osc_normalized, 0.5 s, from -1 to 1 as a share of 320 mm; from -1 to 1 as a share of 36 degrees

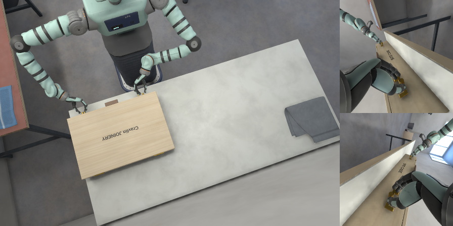R 451 -419 865, 85 0 -53, 0 100 1, 23, tips 13 22 104, 18 58 104, 4 58 105. L 452 -23 865, 85 0 -53, 0 100 0, 23, tips 13 -23 104, 17 -57 105, 3 -58 105. Base. Camera 908 -4 2243, -19 7 -98, 32 95 1

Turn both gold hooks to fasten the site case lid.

[0.025, -0.003, -0.016, 0.000, 0.000, 0.000, 0.44, -0.001, -0.027, 0.010, 0.000, 0.014, 0.004, -0.001, 0.004, 0.004, 0.025, 0.000, -0.018, 0.000, 0.000, 0.000, 0.44, -0.002, 0.005, 0.003, 0.000, 0.002, 0.001, 0.000, 0.002, 0.000, 0.000, 0.000, 0.000]
